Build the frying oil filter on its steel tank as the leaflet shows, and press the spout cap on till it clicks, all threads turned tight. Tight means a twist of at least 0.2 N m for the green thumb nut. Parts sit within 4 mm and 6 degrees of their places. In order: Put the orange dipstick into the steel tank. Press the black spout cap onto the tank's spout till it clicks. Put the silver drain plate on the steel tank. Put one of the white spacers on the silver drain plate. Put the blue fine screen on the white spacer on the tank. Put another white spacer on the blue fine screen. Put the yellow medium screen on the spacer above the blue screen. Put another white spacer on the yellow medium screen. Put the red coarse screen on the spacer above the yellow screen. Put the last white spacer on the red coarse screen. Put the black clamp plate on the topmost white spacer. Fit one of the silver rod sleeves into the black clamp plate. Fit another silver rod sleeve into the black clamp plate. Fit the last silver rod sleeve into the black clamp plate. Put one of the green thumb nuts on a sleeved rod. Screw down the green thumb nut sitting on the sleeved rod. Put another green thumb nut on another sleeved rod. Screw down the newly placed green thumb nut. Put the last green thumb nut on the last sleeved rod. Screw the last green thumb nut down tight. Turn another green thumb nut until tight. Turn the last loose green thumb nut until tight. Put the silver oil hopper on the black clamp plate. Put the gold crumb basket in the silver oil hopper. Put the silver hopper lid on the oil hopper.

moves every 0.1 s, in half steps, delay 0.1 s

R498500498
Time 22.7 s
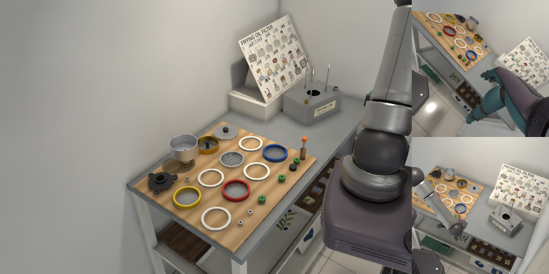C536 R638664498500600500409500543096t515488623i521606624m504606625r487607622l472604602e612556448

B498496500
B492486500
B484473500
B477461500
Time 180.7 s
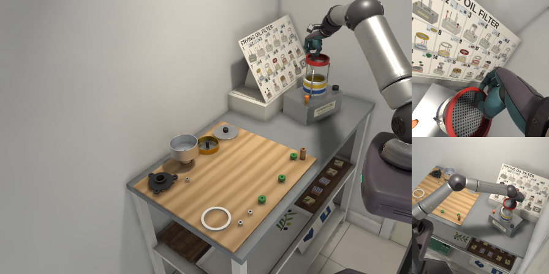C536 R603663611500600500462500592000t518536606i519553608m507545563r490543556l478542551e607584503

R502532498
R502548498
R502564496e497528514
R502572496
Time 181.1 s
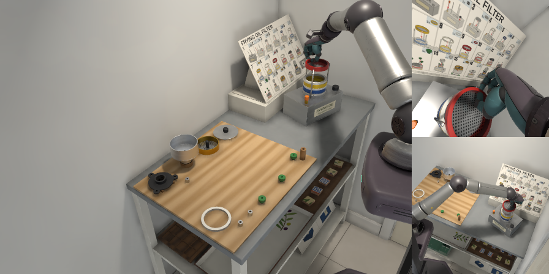C536 R604671611500600499462501592000t518536606i519553608m507545563r490543556l478542551e608587505

R500566496
R500550496
R500532496
R502516498
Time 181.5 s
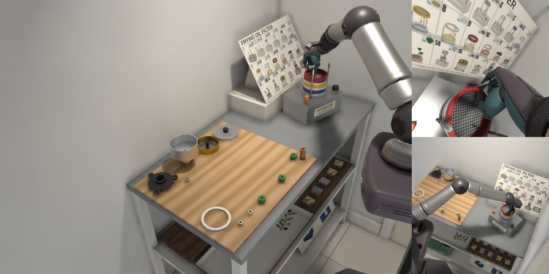C536 R603680611500600499462501592000t518536606i519553608m507545563r490543556l478542551e608591507

R502506498
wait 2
R502498496
Rt501503499
Rt500501500i500499499
Rt500499500i500501500
Rt500497500i500503500
R500498498t500495500i500505500
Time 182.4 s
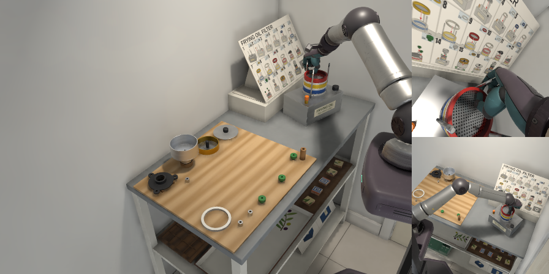C536 R604681611500600499462501592000t518535606i519554608m507545563r490543556l478542551e608592508

Rt500492502i499511500m500499505r500498504l501498503
Rt500497500i499508500m500499506r500499504l500499503
Ri499504500m500500506r500498507l500498505
Rm500500506r500500504l500499503
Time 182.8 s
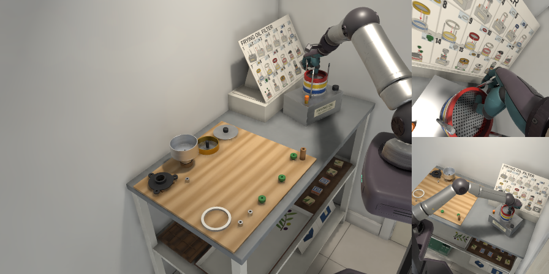C536 R603681611500600499462501592010t518528607i518563608m507544567r490542559l478541553e608592508

Rm500500505r500500503
Rr500500502l501500502
Rm500500502r500500502
Rr500500502
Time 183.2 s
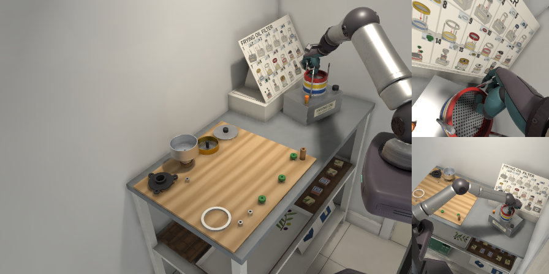C536 R603681611500600499462501592009t518530606i518564608m507544574r490541565l479540558e608592508

Rl500500502
Rr500499501
R502480496r500499501
R502452496
R502414496i499501500
R500386496
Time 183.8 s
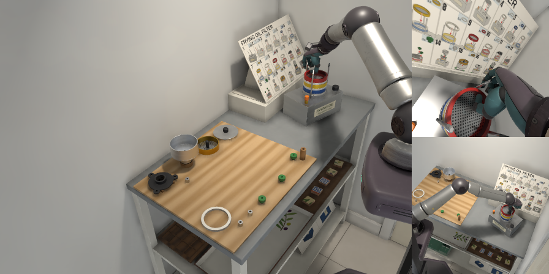C536 R603679611500600499462501592009t518530606i518564608m507544574r490540566l478540560e608591507

R493374487500498500500i500501500
R484374471500494500500
R470396444500488500500
R451428418500480500500e483422435
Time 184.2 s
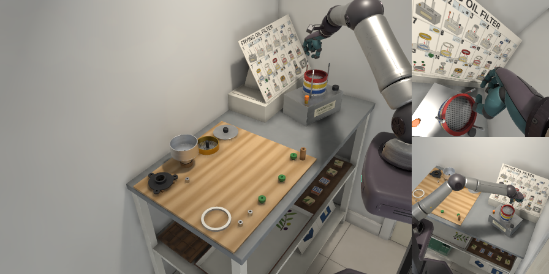C536 R602659610500600500460500592009t518530606i518565608m507544574r490540566l478540560e607581502

R438470398500472500500e485426433
R431504389500464500500e493438440
R431526389500458500500
R433536391498456500500
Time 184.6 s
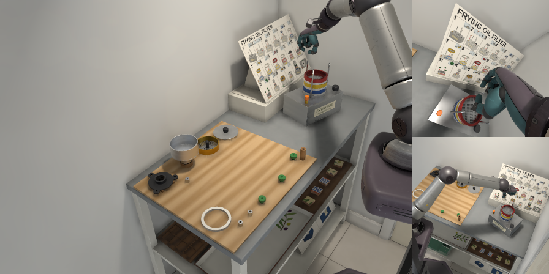C536 R593651595500600500447500585009t518530606i518565608m507544574r490540566l478540560e604568490

R436538393498454500500
R436540395498454500500
R436540395500454500500
R436540395500454502500
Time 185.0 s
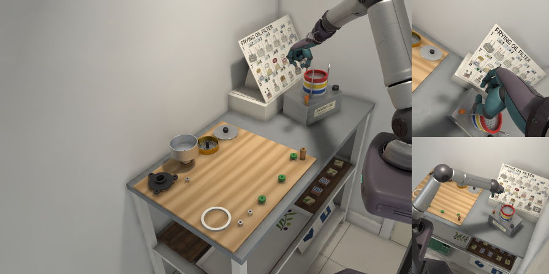C536 R579659574501600500424500565009t518530606i518565608m507544574r490540566l478540560e607561483

R436540395500454502500
R438540395498454500500
R436540395498454500500
R436540395498454500500e492496495
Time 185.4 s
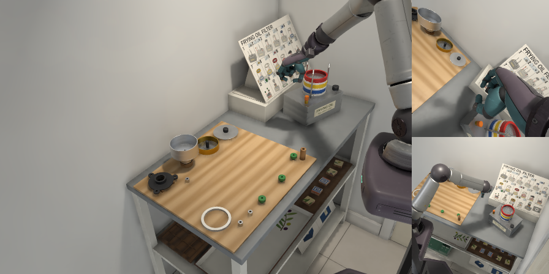C536 R569665559500600500411500545009t518530606i518565608m507544574r490540566l478540560e609559481

R436540395500454500500e488500497
R438540395500454500500e486502499
R436542395500454500500e484506503
R438542395498454500500e482508505
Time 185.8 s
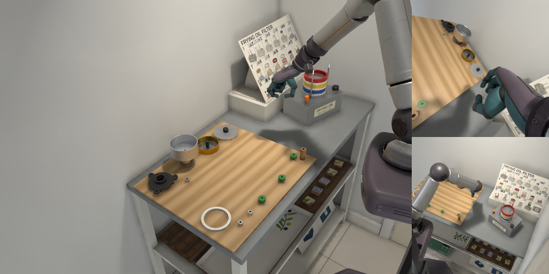C536 R558672541500600500402500519009t518530606i518565608m507544574r490540566l478540560e607559480

R436540395498454502500e479512508
R436540395500454502500
R436540395500454502500
R438540395500454500500
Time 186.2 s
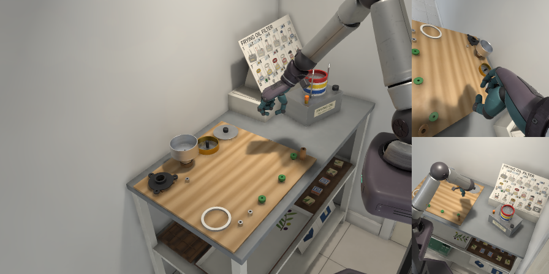C536 R546680523500600500400500492009t518530606i518565608m507544574r490540566l478540560e604561481

R438540395500454500500
R436540395500454500500
R436540397500454500500
R436540397500454500500
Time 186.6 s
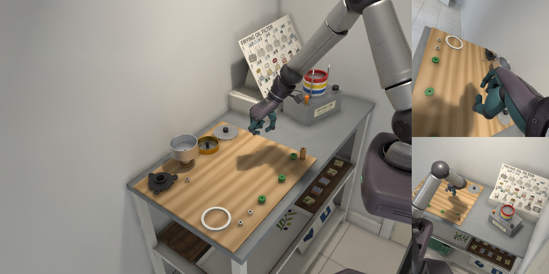C536 R535687505500600500406500465009t518530606i518565608m507544574r490540566l478540560e597564483

R436540397498456500500e436534503
R438542396498454500500e432536497
R436540397500454502500e427538494
R436540395500454502500
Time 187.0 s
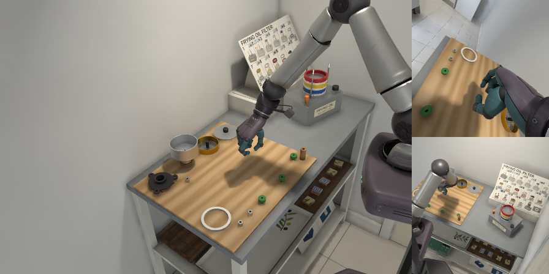C536 R522695486500600500422500438009t518530606i518565608m507544574r490540566l478540560e584572483

R438540395500454500500
R438542396500456500500
R436540397500456500500
R436540395500456502500
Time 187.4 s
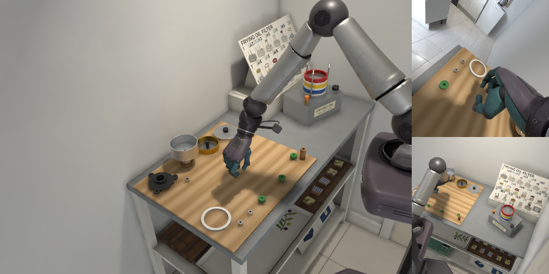C536 R512702470500600500439500421009t518530606i518565608m507544574r490540566l478540560e574577481

R436542393500456502500e416556452
R436542393500460500500
R434544393500466500500
R433542391500474500500
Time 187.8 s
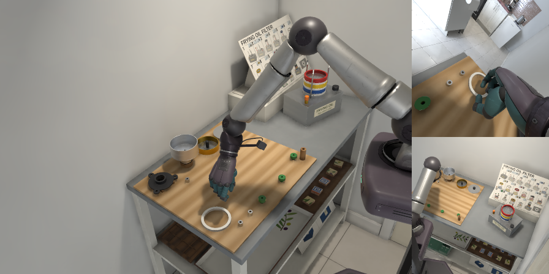C536 R500709452500600500461500408009t518530606i518565608m507544574r490540566l478540560e560586474

R440540400500482502500
R449532414
R465522441500496502500
hold
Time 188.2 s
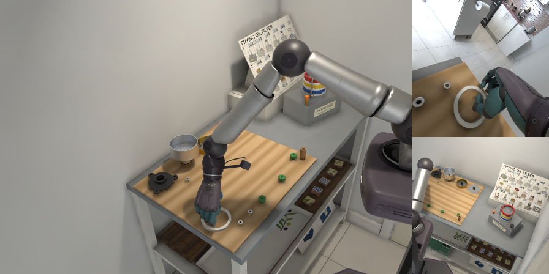C536 R488717433500600500474500404009t518530606i518565608m507544574r490540566l478540560e547598463

R495502490
hold
hold
hold
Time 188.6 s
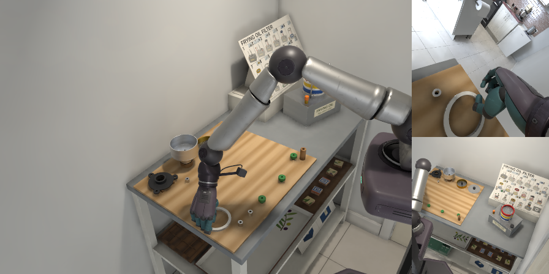C536 R486718430500600500474500403009t518530606i518565608m507544574r490540566l478540560e547598462

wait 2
R504500504
hold
R502498504
hold
R502498502
hold
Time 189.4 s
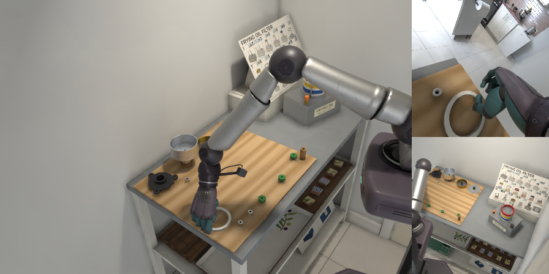C536 R486718431500600500474500403009t518530606i518565608m507544574r490540566l478540560e547599463

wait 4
R502514502
R502528502
R502534502
R502528502
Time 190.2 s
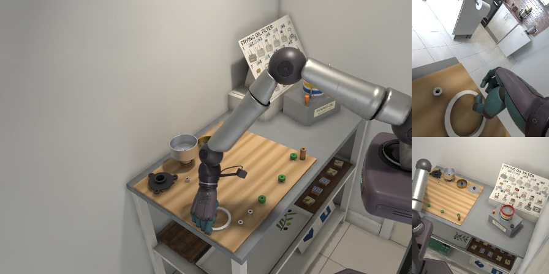C536 R486721431500600500474500403009t518530606i518565608m507544574r490540566l478540560e546602463

R502522500
R502516500
hold
hold
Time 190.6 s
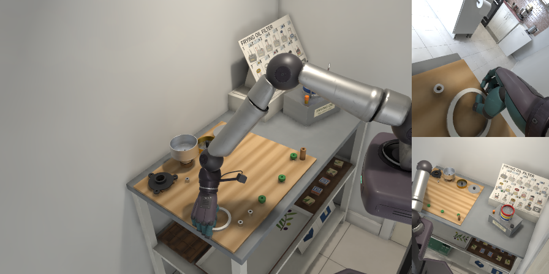C536 R486725431500600500474500403009t518530606i518565608m507544574r490540566l478540560e545604464

R502500502
Rt499505500i500496500
hold
Ri501496500
Ri500496500
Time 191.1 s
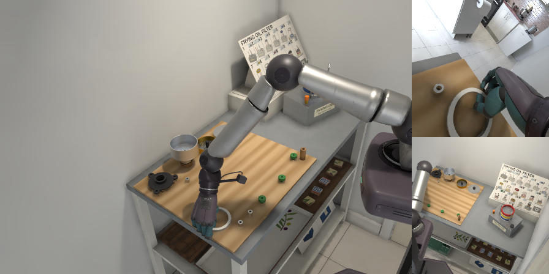C536 R486725431500600500474500403004t517533606i518562607m507544574r490540566l478540560e545605464

Ri500496501
Rt500497501i500496501
Rt500496500i500496500
Ri500495500
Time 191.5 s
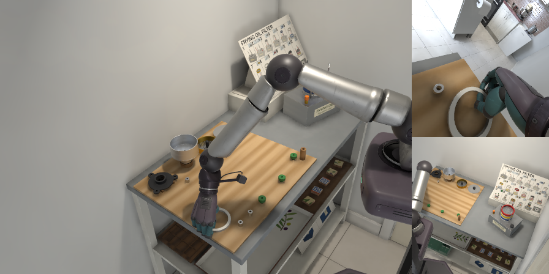C536 R486725431500600500474500403002t517533606i518557608m507544574r490540566l478540560e545605464

Ri500495500
Ri500496500
Rt501503499i500499499
Rt501505498i501498498m500500497r500500497l500500498
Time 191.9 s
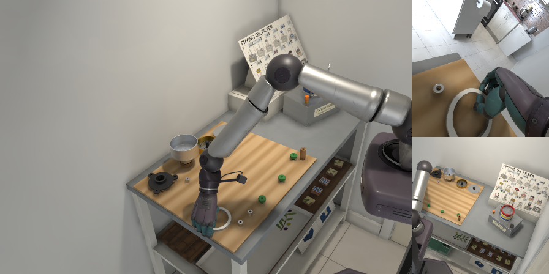C536 R486725431500600500474500403002t517531606i519553608m507544574r490540566l478540560e545605464

Rt501506498i501497498l501500497
Rm500500497r500500497
R504496500i500495498m500500497r500500497l501501498
R504488500m500500497r500500497l500500498
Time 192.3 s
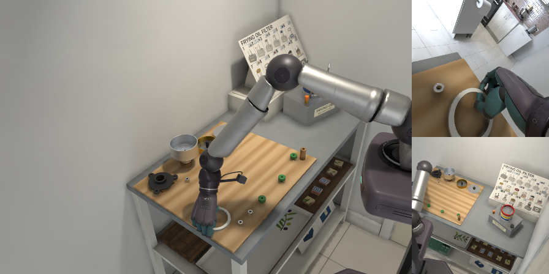C536 R486725431500600500474500404000t518534606i519554607m507544571r490540563l479540557e545605464

R502476500m500500497r500500497l500500498e501484492
R502462500i501494497m500500497r500500497l500500498e505472490
R502462500
R502474502m500500497r500501497l500501498
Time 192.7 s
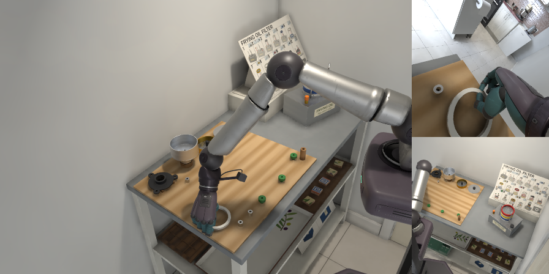C536 R486721431500600500474500403000t518534606i519554608m507544567r490540559l479540554e546600463

hold
Rt499504498i501495497m500500497l500501498
hold
Rm500501499r500501499
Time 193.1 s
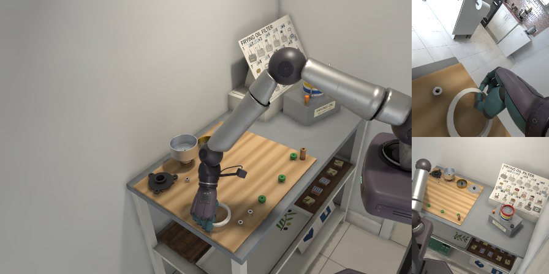C536 R486719431500600500474500403000t518534606i519554608m507544564r490541557l478541552e546600462

R504492502
R511470511
R520446527500502500500r499502499
R536430553500508500500
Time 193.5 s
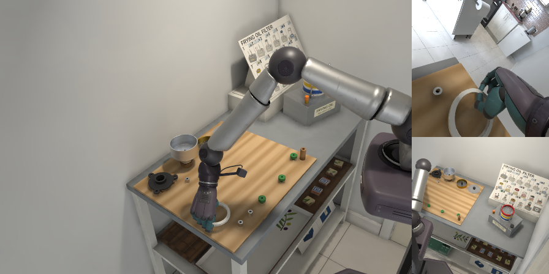C536 R487718431500600500474500403000t517535606i519554608m507545563r490542556l478541551e547598463

R552430578500516500500
R564438597500524500500
R570450605500532500500e570438549
R570460605500538498500e572444545
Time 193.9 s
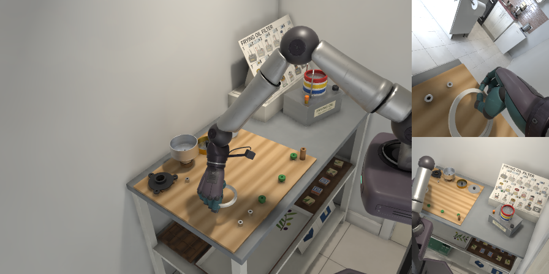C536 R494706443499600500466500406000t517535606i519554608m507545563r490543556l478541551e556587469

R568466603500542498500e571450541
R568468601500544498500e573456538
R566468599500546500500e573458534
R566470599500546500500e572460528
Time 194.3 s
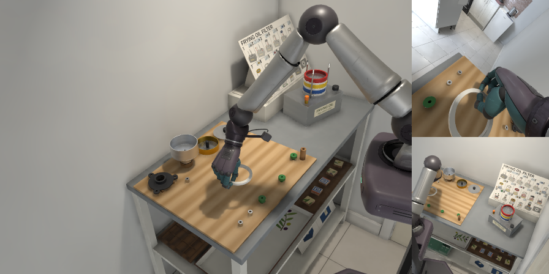C536 R506700461500600500445500417000t517535606i519554608m507545563r490543556l478541551e569577477

R566470597500546500500e570464523
R566470597500546500500e568466519
R566470595500546500500e565468513
R566470597500546500500
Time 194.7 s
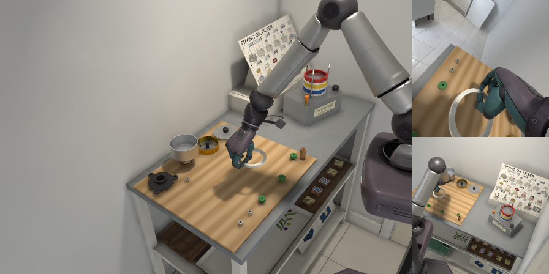C536 R517695478500600500424500435000t517535606i519554608m507545563r490543556l478541551e582571481

R564470597500546500500
R564470597500546500500
R566470597500546500500
R566470595500546498500
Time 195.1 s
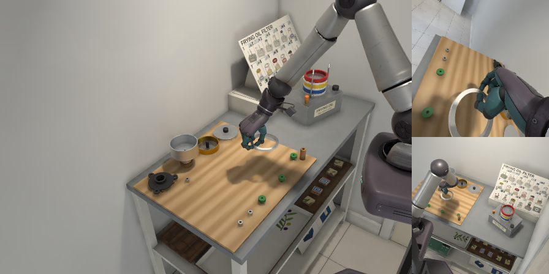C536 R529689497500600500408499462000t517535606i519554608m507545563r490543556l478541551e595565483

R564470595502546498500
R564470595502544500500
R566470597502546500500e529484492
R566470597500546500500
